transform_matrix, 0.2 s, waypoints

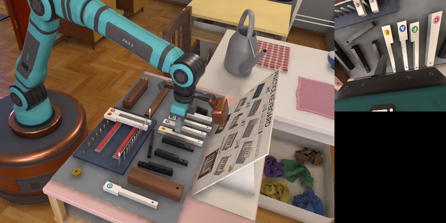R 895 -37 67, 0 0 -100, -13 99 0, 21. Camera 1153 -714 731, -32 70 -64, 88 47 8
matrix: -0.992 -0.126 -0.004 0.895 -0.126 0.992 -0.001 -0.037 0.004 -0.001 -1.000 0.067; gripper: 0.021

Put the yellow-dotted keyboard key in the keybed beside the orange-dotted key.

matrix: -0.992 -0.126 -0.001 0.896 -0.126 0.992 -0.001 -0.037 0.001 -0.001 -1.000 0.063
